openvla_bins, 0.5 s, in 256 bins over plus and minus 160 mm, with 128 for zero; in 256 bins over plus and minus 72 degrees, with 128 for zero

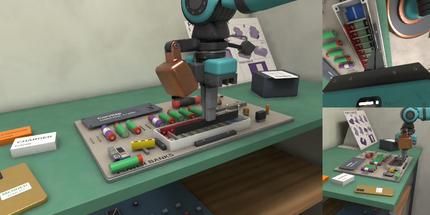R 102 14 531, 5 95 32, 48 26 -84, 2. Camera 1106, -5 -95 -32

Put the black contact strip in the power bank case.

128 134 129 128 128 128 0
